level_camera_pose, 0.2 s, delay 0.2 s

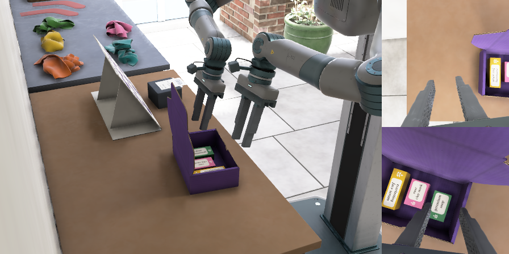R 20 815 1365, -23 97 -8, -41 -2 91, 54. L 130 703 1082, -25 95 -20, -45 7 89, 40. Base. Camera 959, -1 52 85, 100 1 0
R505704591477597492459498591054 L532676521475595480455507589040 B500500500

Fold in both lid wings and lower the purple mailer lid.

R502695597484598491430495572049 L527676525476596487487510599040
